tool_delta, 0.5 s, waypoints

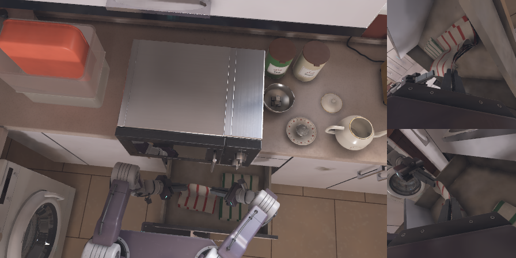R 95 1582 222, -78 58 23, 51 39 76, 5. L -51 1581 237, 77 63 9, -40 37 84, 6. Camera 2122, 0 95 32, 100 0 0

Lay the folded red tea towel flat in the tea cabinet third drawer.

R490534523493491439495 L506530525486521560494
